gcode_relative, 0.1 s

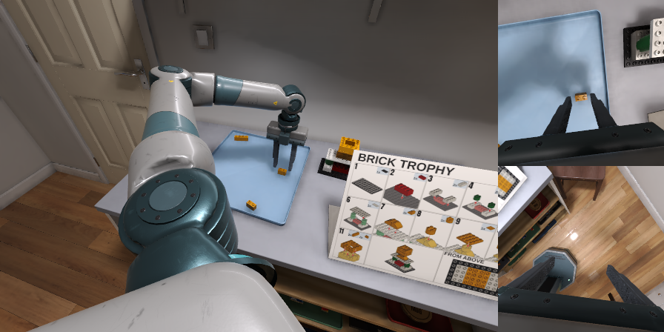R 441 -279 246, 0 0 -100, 0 -100 0, 128. L 440 611 47, 0 0 -100, 71 -70 0, 46. Base. Head 68 41. Camera 86 79 592, 28 70 -66, 93 -38 0

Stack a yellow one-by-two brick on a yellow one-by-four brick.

T2 G91 G1 X-0.1 Y0.4 Z-5.8
